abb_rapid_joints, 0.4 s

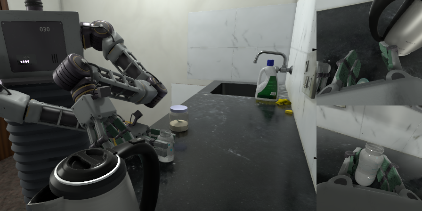R joints 61 -16 -112 68 -33 -48 -67, 489 404 54, 69 72 -12, 72 -69 -1, 52. L joints 36 33 -43 111 8 -104 -94, 628 236 134, 54 37 -75, 70 -69 16, 63. Torso joints 359. Camera 1088 192 377, -91 29 -29, 31 95 -3
T_ROB_R: MoveAbsJ [61.0,-16.0,-112.2,68.2,-32.8,-48.5,-66.8], vmax, fine, tool0;
T_ROB_R: g_MoveTo 52.1;
T_ROB_L: MoveAbsJ [36.5,32.5,-42.5,110.7,8.3,-103.8,-93.8], vmax, fine, tool0;
T_ROB_L: g_MoveTo 63.1;
Set_torso [359.1];

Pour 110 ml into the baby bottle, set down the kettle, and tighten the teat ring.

T_ROB_R: MoveAbsJ [60.9,-16.0,-112.3,68.1,-32.9,-48.5,-66.8], vmax, fine, tool0;
T_ROB_R: g_MoveTo 42.0;
T_ROB_L: MoveAbsJ [31.8,26.2,-30.3,109.1,22.5,-114.3,-84.9], vmax, fine, tool0;
